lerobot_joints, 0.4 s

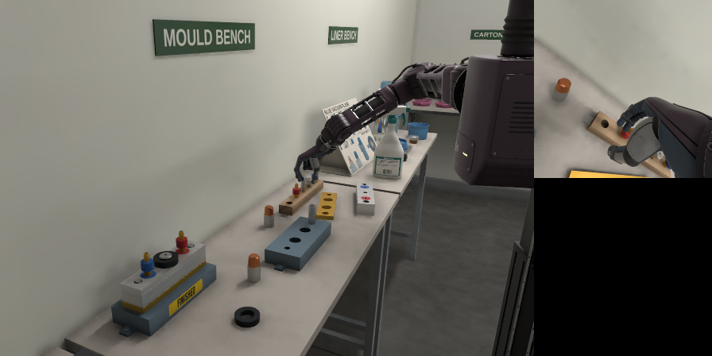R joints 84 85 -115 101 41 -39 72, 439 -456 121, 0 -1 -100, 91 -42 1, 30, tips 13 18 104, 20 61 105, 5 61 105, -9 34 55, -18 33 50. Torso joints 760. Base. Camera 365 852 559, 14 -94 -32, -99 -15 0
{"j1.pos": 84.0, "j2.pos": 84.6, "j3.pos": -114.6, "j4.pos": 101.1, "j5.pos": 41.1, "j6.pos": -39.3, "j7.pos": 71.5, "grip.pos": 37, "thumb_x.pos": 12.9, "thumb_y.pos": 18.3, "thumb_z.pos": 104.2, "index_x.pos": 19.7, "index_y.pos": 61.0, "index_z.pos": 104.6, "middle_x.pos": 4.9, "middle_y.pos": 60.9, "middle_z.pos": 105.0, "ring_x.pos": -8.6, "ring_y.pos": 34.1, "ring_z.pos": 55.1, "little_x.pos": -18.2, "little_y.pos": 32.9, "little_z.pos": 49.7, "t1.pos": 759.9, "forward.pos": 0.0, "left.pos": 0.0, "turn_left.pos": 0.0}

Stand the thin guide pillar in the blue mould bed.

{"j1.pos": 87.3, "j2.pos": 81.1, "j3.pos": -119.5, "j4.pos": 76.7, "j5.pos": 69.4, "j6.pos": -26.1, "j7.pos": 41.7, "grip.pos": 37, "thumb_x.pos": 12.8, "thumb_y.pos": 18.1, "thumb_z.pos": 104.3, "index_x.pos": 19.7, "index_y.pos": 61.0, "index_z.pos": 104.6, "middle_x.pos": 4.9, "middle_y.pos": 61.5, "middle_z.pos": 105.0, "ring_x.pos": -8.7, "ring_y.pos": 33.6, "ring_z.pos": 55.4, "little_x.pos": -17.5, "little_y.pos": 32.9, "little_z.pos": 49.1, "t1.pos": 761.8, "forward.pos": -0.1, "left.pos": -0.2, "turn_left.pos": 0.0}
